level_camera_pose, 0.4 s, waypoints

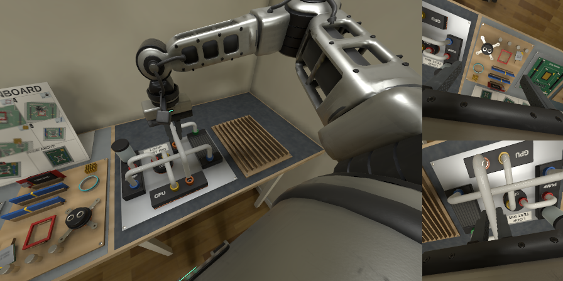R -108 301 299, 0 100 0, -91 0 -42, 15. L -390 176 84, 0 100 0, -84 0 -55, 110. Base. Head -33 47. Camera 470, 0 73 68, 100 0 0
R473575325500600500409500458015 L403544271500600500416500445110 B500500500 E500500

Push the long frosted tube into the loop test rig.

R473581325500600500409501458000 E502500
